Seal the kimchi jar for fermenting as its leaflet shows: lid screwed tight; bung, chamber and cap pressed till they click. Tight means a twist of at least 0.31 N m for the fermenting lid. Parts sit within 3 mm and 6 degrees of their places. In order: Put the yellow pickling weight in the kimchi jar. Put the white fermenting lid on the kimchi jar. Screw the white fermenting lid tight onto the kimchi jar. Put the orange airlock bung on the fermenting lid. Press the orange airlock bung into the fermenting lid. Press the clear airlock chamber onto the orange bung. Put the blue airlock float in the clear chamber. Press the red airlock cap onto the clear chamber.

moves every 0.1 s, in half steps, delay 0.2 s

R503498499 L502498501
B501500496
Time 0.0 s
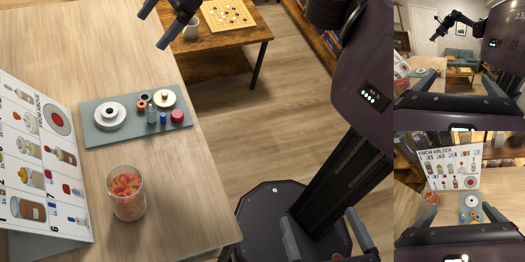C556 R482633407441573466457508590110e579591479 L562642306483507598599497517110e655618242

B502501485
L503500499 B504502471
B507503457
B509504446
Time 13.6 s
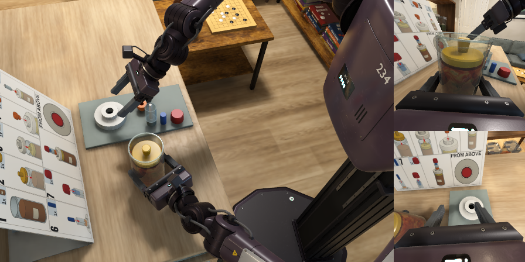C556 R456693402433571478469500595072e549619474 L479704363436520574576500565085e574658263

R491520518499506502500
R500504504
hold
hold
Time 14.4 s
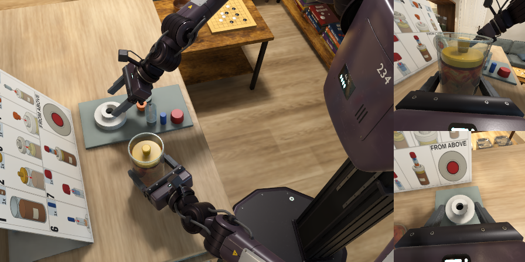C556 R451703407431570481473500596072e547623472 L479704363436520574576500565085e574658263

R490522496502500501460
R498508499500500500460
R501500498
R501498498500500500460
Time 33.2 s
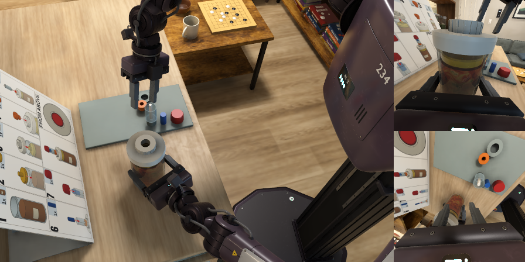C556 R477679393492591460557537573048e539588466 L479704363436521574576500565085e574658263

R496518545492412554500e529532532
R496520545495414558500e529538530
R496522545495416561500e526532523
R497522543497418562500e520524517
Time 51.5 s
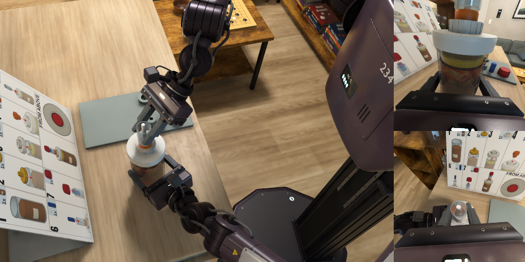C556 R479668358446573458438500579032e532595458 L479704363436520574576500565085e573658263

R503516502501500498500
R503506502500498500500
R503500502500500500516
R502498501500500500500
hold
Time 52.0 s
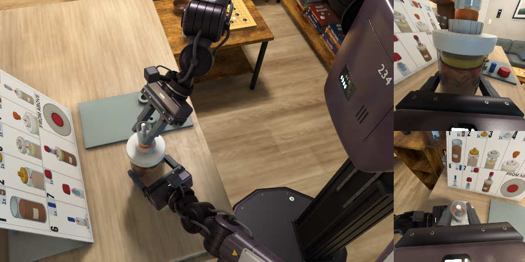C556 R479668358446572457438500578032e532596459 L479704363436521574576500565085e574658263

hold
hold
hold
R506494501
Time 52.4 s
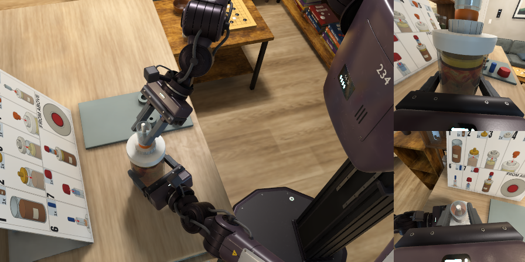C556 R479668359446573457438500579048e533596460 L479704363436521574576500565085e574658263

R515478507
R522460514e515476514
R525450520
R528452527500502500492
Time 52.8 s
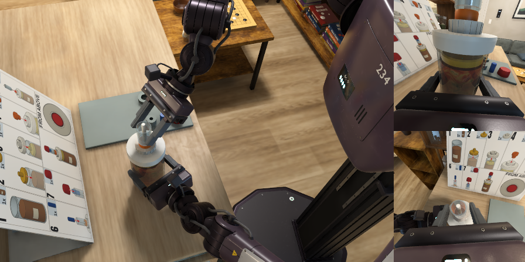C556 R481664360446572457438500578048e535593462 L479704363436521574576500565085e574658263

R527476543500506500500
R522504559500510500500
R517536567500512500500
R513562570500512500500
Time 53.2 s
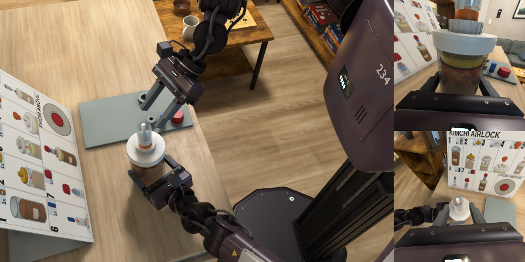C556 R486657368445572459441500580048e543592470 L479704363436521574576500565085e574658263

R512574568500516500500
R511578566501520498500
R512578564503520499500
R510578563502518501500e532526520
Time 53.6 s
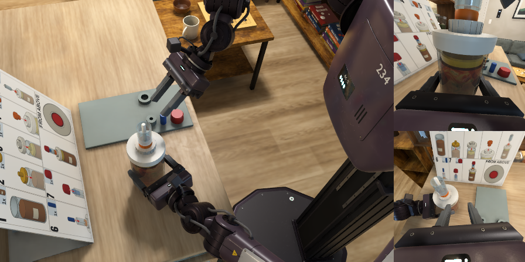C556 R489671383441573465450501587040e552601479 L479704363436521574576500565085e574658263

R510578563500516500500e531520519
R510574563500516500500
R509560553500514500500
R507544538500510500500e516520508
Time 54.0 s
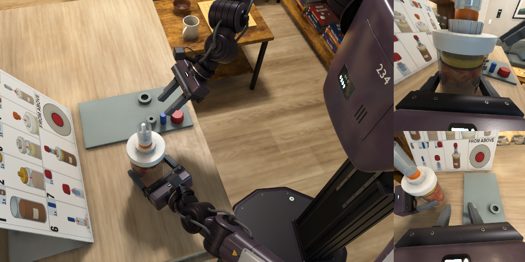C556 R490689398437573474463500593040e560606483 L479704363436521574576500565085e574658263

R504524519e508514503
R504506505500502500500
hold
hold
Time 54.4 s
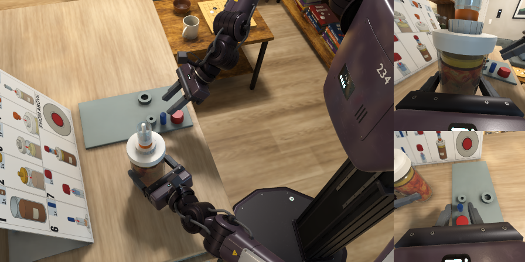C556 R491697405435573478468500595040e563609484 L479704363436520574576500565085e574658263

hold
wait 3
R501498498
hold
hold
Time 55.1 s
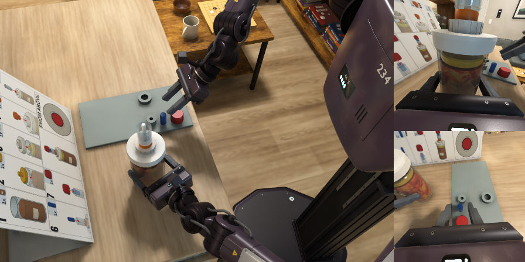C556 R491697404436573478469500595040e563609484 L479704363436520574576500565085e574658263

hold
R493518496
R485538493
R484542492
R485536493500500500475
